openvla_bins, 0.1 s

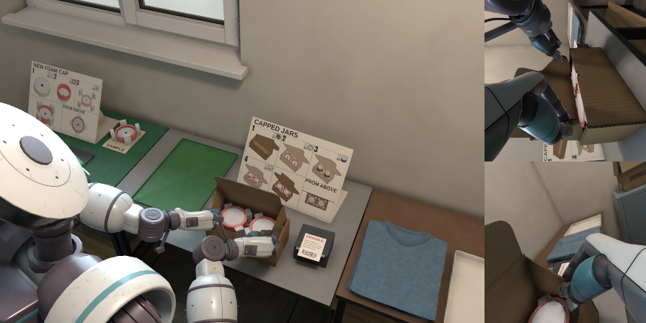R 99 244 1533, 41 -15 90, 90 21 -38, 0, tips 22 47 154, 25 67 156, 8 55 81. L -102 179 1606, 32 -20 93, -94 -3 33, 0, tips 21 -45 154, 25 -63 155, 9 -55 81. Base. Camera 1376, -2 -73 -68

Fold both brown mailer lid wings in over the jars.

128 128 128 128 128 128 0 128 128 128 128 128 128 128 128 128 128 128 128 128 128 128 1 128 128 128 128 128 128 128 128 128 128 128 128
